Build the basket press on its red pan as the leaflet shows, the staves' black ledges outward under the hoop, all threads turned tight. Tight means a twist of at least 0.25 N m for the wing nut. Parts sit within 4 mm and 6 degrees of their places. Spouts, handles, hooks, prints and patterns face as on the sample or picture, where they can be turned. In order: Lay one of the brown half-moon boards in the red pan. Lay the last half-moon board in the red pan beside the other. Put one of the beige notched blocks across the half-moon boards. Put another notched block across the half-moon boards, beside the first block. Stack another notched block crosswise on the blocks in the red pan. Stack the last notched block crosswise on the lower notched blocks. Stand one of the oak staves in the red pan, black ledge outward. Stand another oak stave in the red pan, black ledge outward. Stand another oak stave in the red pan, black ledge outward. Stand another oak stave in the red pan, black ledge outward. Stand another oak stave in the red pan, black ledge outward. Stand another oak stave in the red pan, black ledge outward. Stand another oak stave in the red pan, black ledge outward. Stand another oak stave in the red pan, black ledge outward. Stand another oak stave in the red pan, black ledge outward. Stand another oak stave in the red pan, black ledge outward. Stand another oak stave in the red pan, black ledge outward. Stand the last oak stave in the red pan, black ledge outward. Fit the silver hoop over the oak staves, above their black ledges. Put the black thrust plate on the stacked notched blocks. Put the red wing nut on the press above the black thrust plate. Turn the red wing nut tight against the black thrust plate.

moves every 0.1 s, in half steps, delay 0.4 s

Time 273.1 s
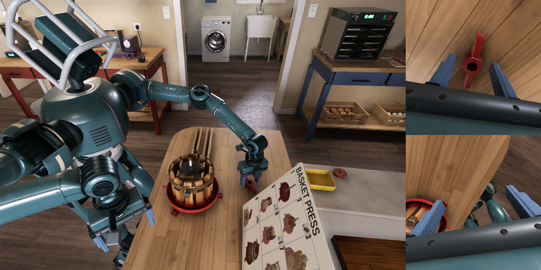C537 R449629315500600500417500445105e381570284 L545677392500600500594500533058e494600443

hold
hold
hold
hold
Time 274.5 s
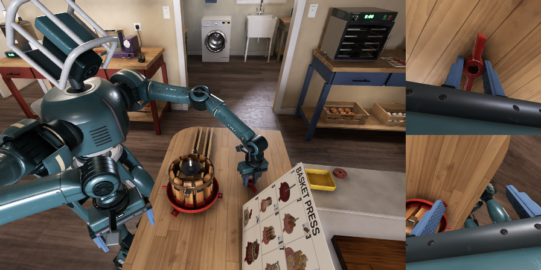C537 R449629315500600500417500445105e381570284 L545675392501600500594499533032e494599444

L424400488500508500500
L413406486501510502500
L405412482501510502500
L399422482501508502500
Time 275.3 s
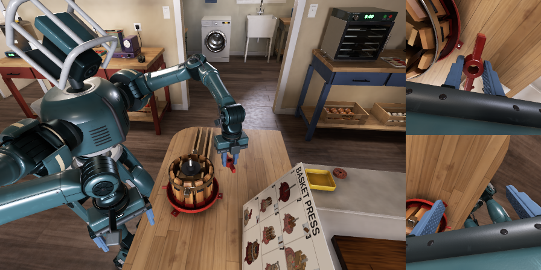C537 R449629315500600500417500445105e381570284 L518639388501600499597500525032e492570457

L433480489
L458498493
L477510495
L490510497
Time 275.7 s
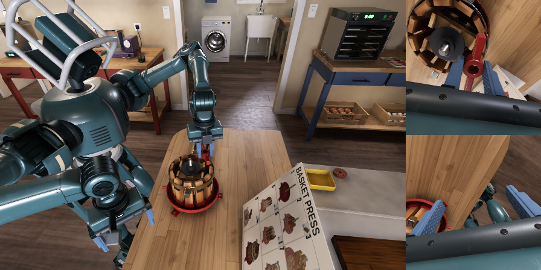C537 R449629315500600500417500445105e381570284 L495625384501600499598499520032e487559459

L497502499
hold
hold
hold
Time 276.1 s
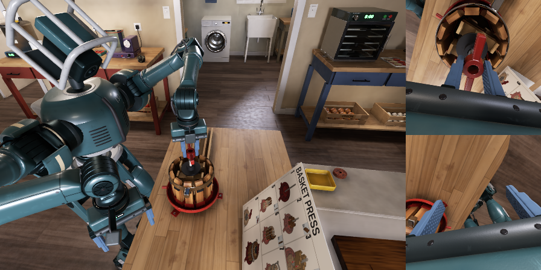C537 R449629315500600500417500445105e381570284 L485624383500600500598500519032e485557457

L502502499
L500506500
L500508500
L500508500499502498500
L501508502
L501506502
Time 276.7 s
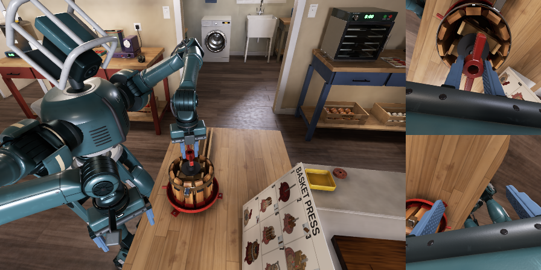C537 R449629315500600500417500445105e381570284 L485625382500600500598500519032e485557457

L500508500
L500510500
L498510501
L500508500
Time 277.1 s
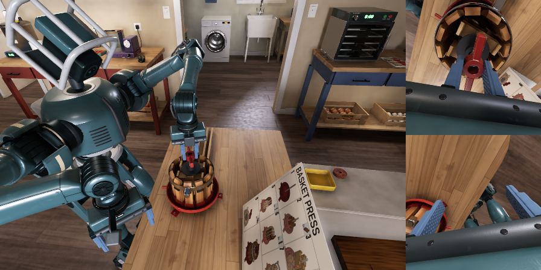C537 R449629315500600500417500445105e381570284 L485627383501600499598499518032e486558457

L500506500
L500506500
L500504500
hold
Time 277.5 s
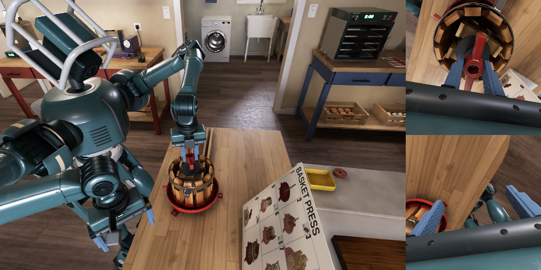C537 R449629315500600500417500445105e381570284 L485629383501600499598499518032e486559457

hold
L500506500501508497500
L500508500501520497500
L500508500500548500500
L500508500500574500500e509516501
L500508500500592500500e510518503
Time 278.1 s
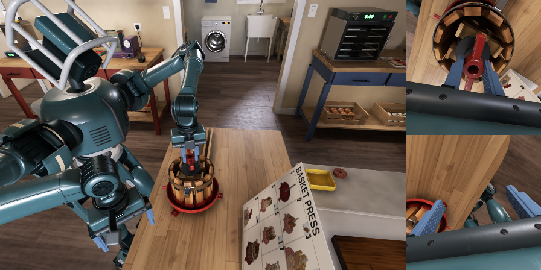C537 R449629315500600500417500445105e381570284 L485630383501600499598499518032e486559457

L500508500500602500500e512524504
L500508500500606500500e514530504
L500508500500606500500e512528504
L500508500500606500500e510522503
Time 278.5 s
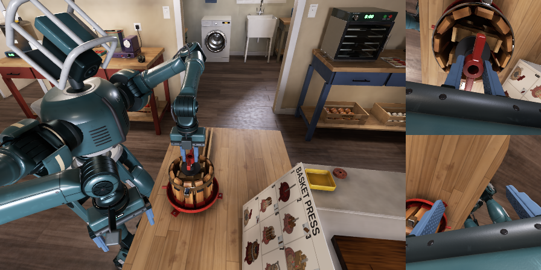C537 R449629315500600500417500445105e381570284 L485630383501600499599499484032e488561457

L500508500500602500500
L500508500500586500500
L501508502500564500500
L499508503500536500500
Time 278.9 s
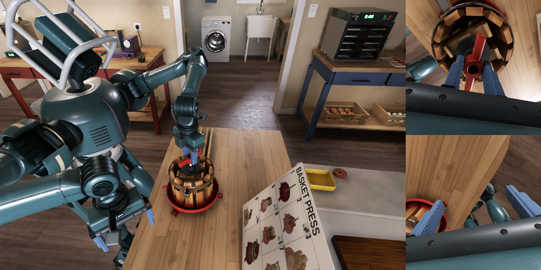C537 R449629315500600500417500445105e381570284 L485630383500600499559499419032e490566458

hold
hold
L500498500
hold
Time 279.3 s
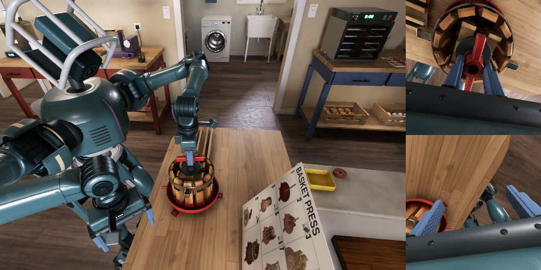C537 R449629315500600500417500445105e381570284 L485630382500600499499499400032e492570458

hold
hold
L500500500500500500517
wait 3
L500500500500500500514
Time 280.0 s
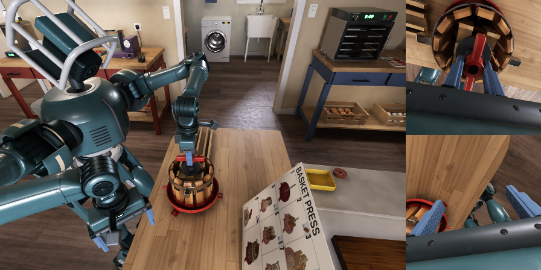C537 R449629315500600500417500445105e381570284 L485630382500600499494499400032e492570458

hold
hold
hold
L500500500500500500512
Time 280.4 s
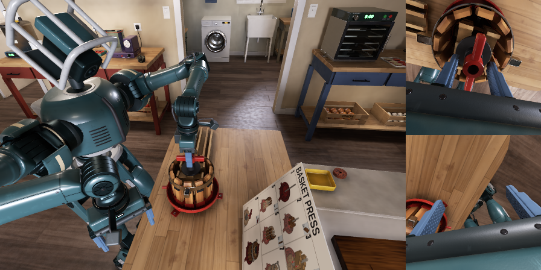C537 R449629315500600500417500445105e381570284 L485630382500600499494499400049e492570458

L503504497
L508508493500500500517
L517508488
L523504481500502500519
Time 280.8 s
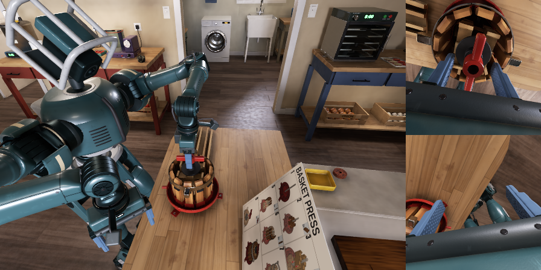C537 R449629315500600500417500445105e381570284 L485630382500600499494499400063e492570458

L528502471
L531500460500500500513
L525500445
L517500433
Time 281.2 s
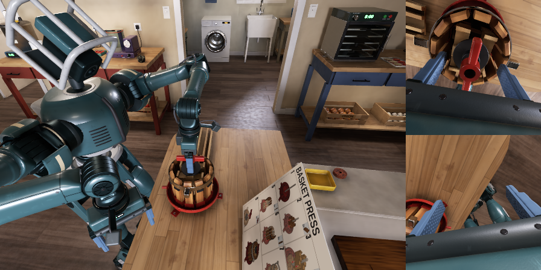C537 R449629315500600500417500445105e381570284 L487631381500600499494499400088e492571457

L493502430
L467500433
L444500454
L430500480
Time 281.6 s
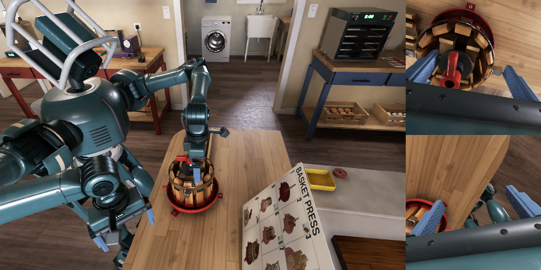C537 R449629315500600500417500445105e381570284 L493631372500600499494499400110e491573448

L431500513e497482510
L438500540e505478534
L464500561e514486554
L493500572e518490570
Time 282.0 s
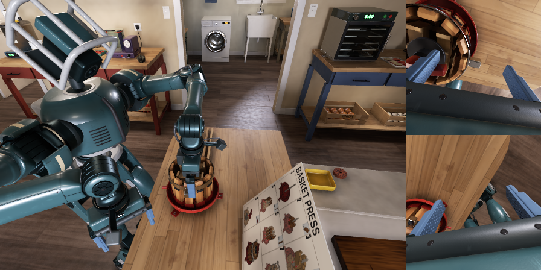C537 R449629315500600500417500445105e381570284 L487632359500600499494499400110e488574435

L524502570
L549502555
L567502528
L573502498
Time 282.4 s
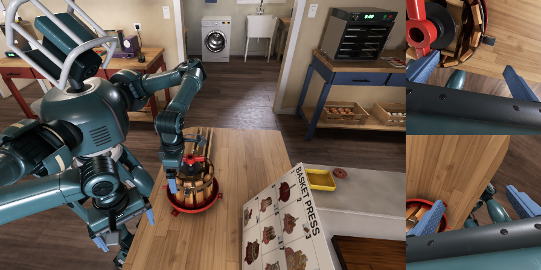C537 R449629315500600500417500445105e381570284 L474632366500600499493499400110e489571441

L565504467
L546502444500500500500
L516502429
L485500427
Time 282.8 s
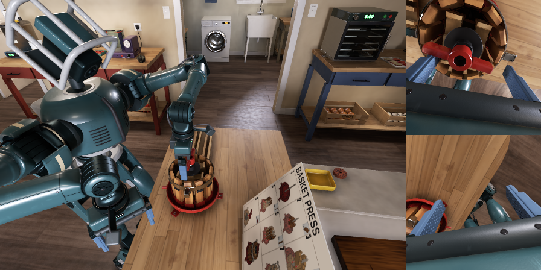C537 R449629315500600500417500445105e381570284 L483632377500600499494499400110e492572453

L456500441
L436500463
L430500494e491482492
L429500522
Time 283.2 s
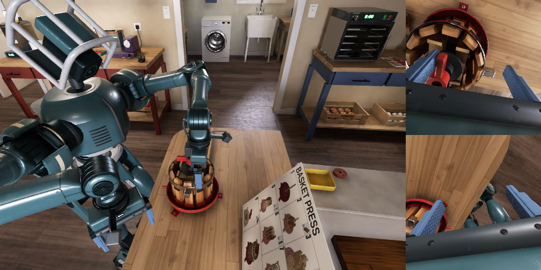C537 R449629315500600500417500445105e381570284 L493633367499600499494499400110e491575443

L449500549
L473502569
L506502572
L533500567
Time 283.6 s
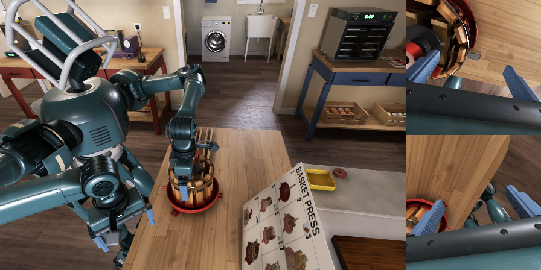C537 R449629315500600500417500445105e381570284 L481633359500600499493499400110e487573434

L548500547
L550502523
L541502507
L527502499
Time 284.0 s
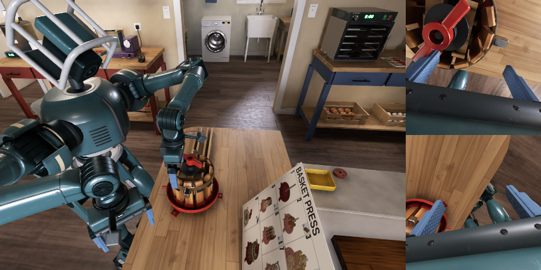C537 R449629315500600500417500445105e381570284 L475633372500600498494498400110e490571446

L514500497
L506500498
hold
hold
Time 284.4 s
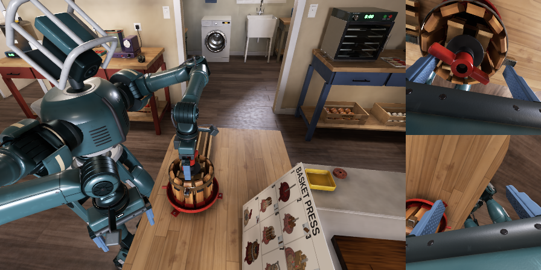C537 R449629315500600500417500445105e381570284 L485633378499600499494499400110e492573454

L508496493
L519494487
L528496476500498500500
L530500464
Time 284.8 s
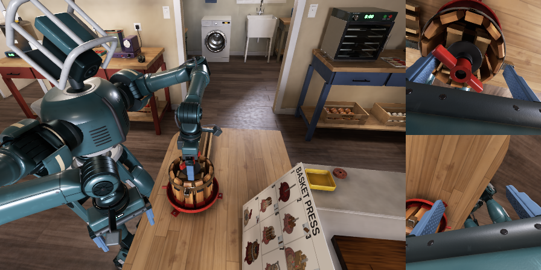C537 R449629315500600500417500445105e381570284 L487633378499600499494499400110e492573454

L522502446
L506502432e483500432
L481500432
L458500445
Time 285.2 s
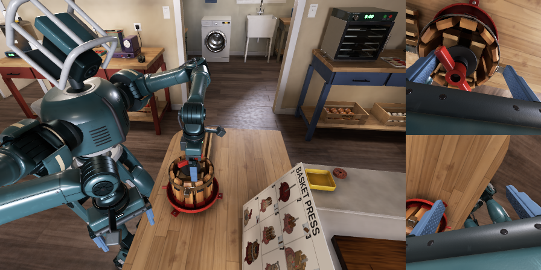C537 R449629315500600500417500445105e381570284 L490632375499600499495499400110e492574451

L438500468
L430500494
L436500522
L449500547
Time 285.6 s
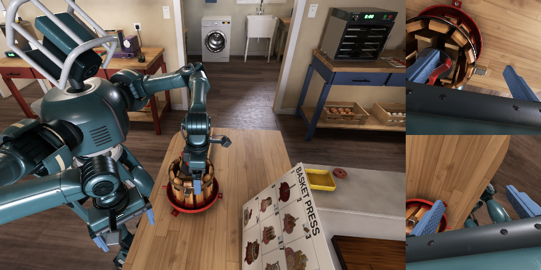C537 R449629315500600500417500445105e381570284 L492633362499600499495499400110e489574438

L473500564500500500500
L499500570
L527502565
L549502551
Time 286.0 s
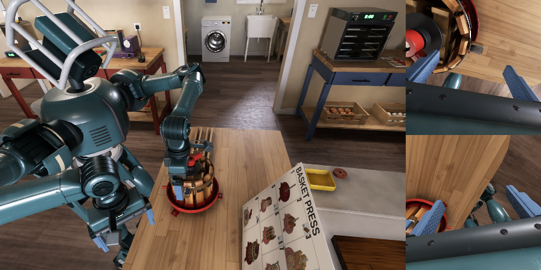C537 R449629315500600500417500445105e381570284 L478633360500600499494499400110e487573435

L565502524e506504530
L571502497
L560502467
L545502446
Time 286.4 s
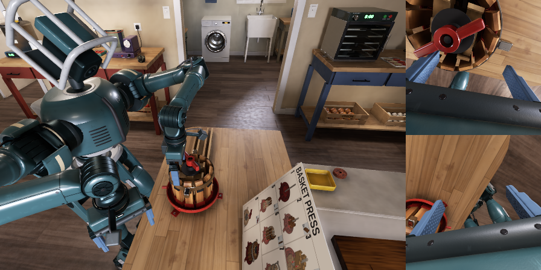C537 R449629315500600500417500445105e381570284 L477633374500600498494498400110e491571449

L519502432
L491502429
L463500441
L443500458
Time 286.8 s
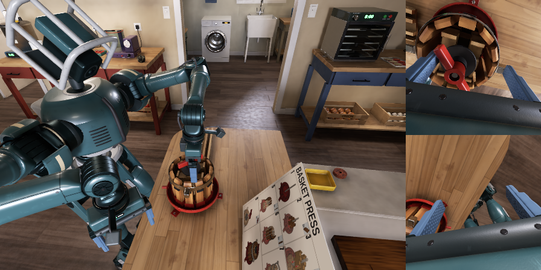C537 R449629315500600500417500445105e381570284 L491633374500600499495499400110e492573450

L433500485
L430500511
L444500540e507480532
L463500559
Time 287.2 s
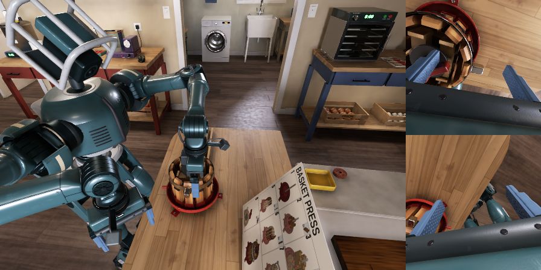C537 R449629315500600500417500445105e381570284 L490634360500600499494499400110e488575436

L487502560
L505502551
L512500536
L512500521
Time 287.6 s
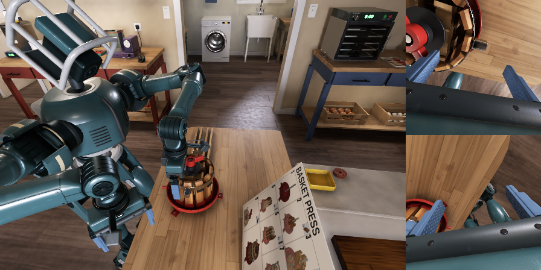C537 R449629315500600500417500445105e381570284 L476634362500600499494499400110e488572437

L508500510
hold
hold
hold
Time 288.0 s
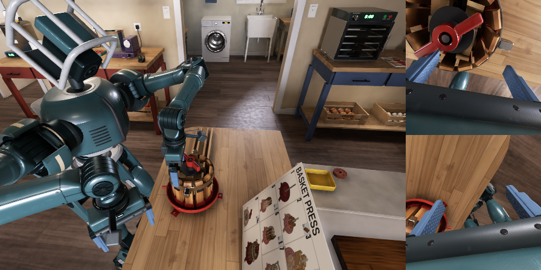C537 R449629315500600500417500445105e381570284 L475634373500600499494499400110e491571447

L501500502
L506500506
L509500508
L507500508
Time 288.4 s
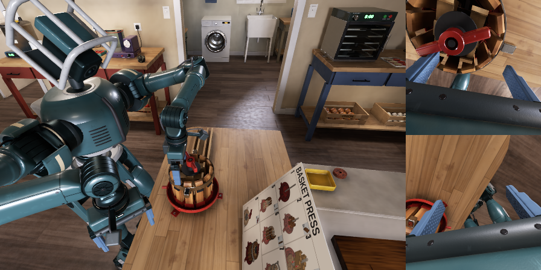C537 R449629315500600500417500445105e381570284 L476634374500600499495499400110e491571448

L506500506
L508500506
L508500506
L508500506
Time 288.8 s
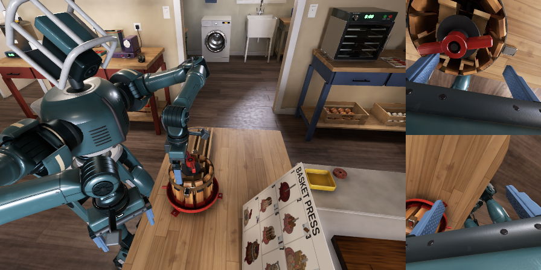C537 R449629315500600500417500445105e381570284 L477634375500600499495499400110e491572449

L510502505
L510502505
L512500504
L515500506
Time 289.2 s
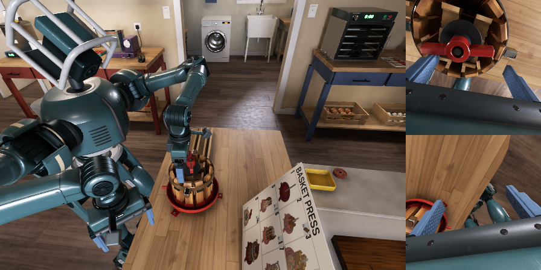C537 R449629315500600500417500445105e381570284 L479634376500600499495499400110e491572451

L515500506
L516500505
L518500504
hold
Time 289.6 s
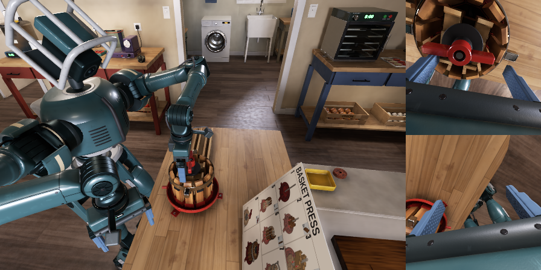C537 R449629315500600500417500445105e381570284 L480634377499600499495499400110e492572452

hold
L510502505
L506500504
L505488502
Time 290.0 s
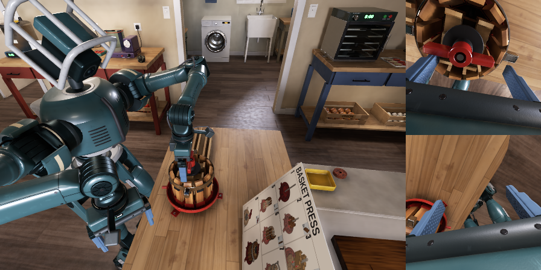C537 R449629315500600500417500445105e381570284 L481634377499600499496499400110e492573452

L505476502
L505462502
L508456504
L512460517
L514472533e496482531
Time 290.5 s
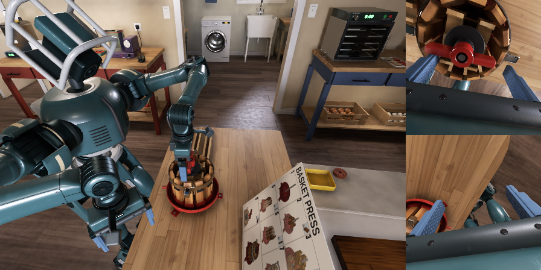C537 R449629315500600500417500445105e381570284 L481634378499600499496499400110e492572453

L517482556502502499500e497488554
L526486576e499496577
L534490598
L538492616502500499500
